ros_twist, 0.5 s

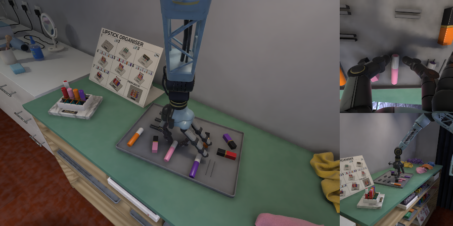R 679 -265 34, 0 -6 -100, 6 -100 6, 27, tips 0 -26 176, 30 124 158, 0 24 178, -30 125 157. Camera 224 -422 581, 70 30 -65, 45 -89 8

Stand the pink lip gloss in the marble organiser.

twist: {linear: {x: 0.000, y: 0.001, z: -0.008}, angular: {x: 0.00, y: 0.00, z: 0.00}}
gripper: {position: 0.027}
thumb: {thumb_x: 0.000, thumb_y: 0.000, thumb_z: 0.000}
index: {index_x: 0.000, index_y: 0.000, index_z: 0.000}
middle: {middle_x: 0.000, middle_y: 0.000, middle_z: 0.000}
ring: {ring_x: 0.000, ring_y: 0.000, ring_z: 0.000}
